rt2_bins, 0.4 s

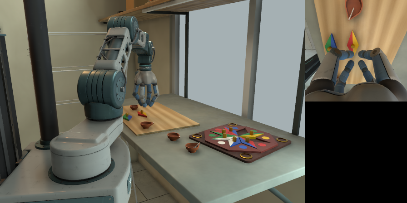R 267 610 76, 0 -1 -100, 92 -40 1, 25, tips 0 -22 157, 22 0 158, 0 22 158, -21 0 158. Base. Camera 175 -571 368, 10 97 -23, 99 -11 -2

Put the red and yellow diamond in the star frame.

0 115 140 117 130 128 132 215 128 128 128 128 128 128 128 128 128 128 128 128 128 128 128
